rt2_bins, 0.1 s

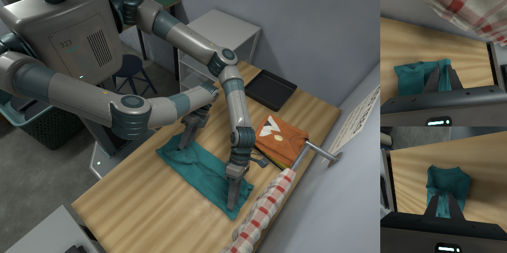R 499 85 821, 0 -55 -84, 5 84 -55, 28. L 800 27 810, 36 -55 -75, 0 -81 59, 27. Base. Camera 822 -233 1608, -38 43 -82, 75 67 0

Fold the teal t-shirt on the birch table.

0 128 135 128 130 128 128 199 128 135 128 128 128 128 200 128 128 128
